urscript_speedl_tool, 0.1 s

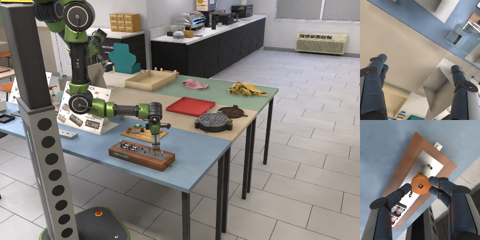R -145 801 1490, -1 100 -1, 16 -1 -99, 34, tips 0 -26 145, 12 26 146, -12 25 147. L -645 567 2328, 0 100 0, -100 0 9, 126, tips 0 75 145, 12 -74 147, -12 -74 147. Base. Camera 902, -1 40 92, 100 2 0

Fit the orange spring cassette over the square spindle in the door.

speedl(in_tool([-0.001, 0.000, 0.029, 0.00, 0.00, 0.00]), a=5) # right
rq_move(216) # right
set_thumb([0.000, 0.000, 0.000]) # right
set_index([0.000, 0.000, 0.000]) # right
set_middle([0.000, 0.000, 0.000]) # right
speedl(in_tool([0.000, 0.000, 0.000, 0.00, 0.00, 0.00]), a=5) # left
rq_move(0) # left
set_thumb([0.000, 0.000, 0.000]) # left
set_index([0.000, 0.000, 0.000]) # left
set_middle([0.000, 0.000, 0.000]) # left
set_base([0.000, 0.000, 0.00])
